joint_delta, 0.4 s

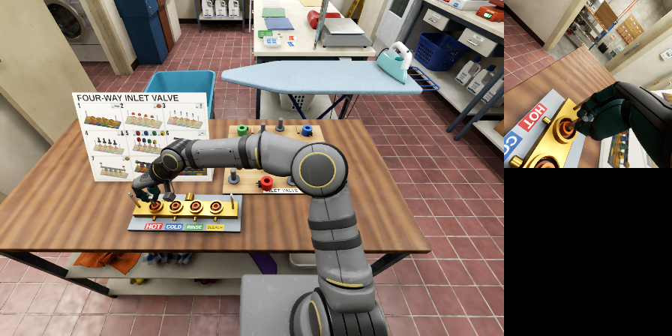R joints -3 48 65 89 -28 30 -22, 356 457 950, 0 11 -99, 7 99 11, 4, tips 13 30 104, 20 46 105, 5 47 105. Torso joints 512. Base. Camera 17 160 1480, 65 0 -76, 1 -100 0

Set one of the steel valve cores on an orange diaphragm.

R494511486509493479499496t501508497i499496498m500495498 B500500500
